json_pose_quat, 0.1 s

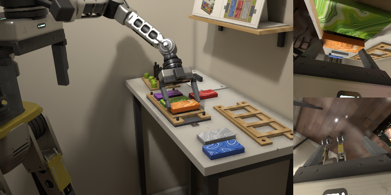R 348 -205 295, 0 0 -100, 0 -100 0, 110. L 433 370 48, 39 -46 -80, 76 65 0, 101. Base. Camera 701 -591 465, -36 86 -37, 93 37 -5
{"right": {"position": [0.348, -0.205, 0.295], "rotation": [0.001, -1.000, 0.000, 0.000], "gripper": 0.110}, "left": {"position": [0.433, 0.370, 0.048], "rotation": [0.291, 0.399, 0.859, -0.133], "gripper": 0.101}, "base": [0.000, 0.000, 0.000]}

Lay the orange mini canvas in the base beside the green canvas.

{"left": {"position": [0.433, 0.370, 0.044], "rotation": [0.287, 0.399, 0.861, -0.135], "gripper": 0.091}}
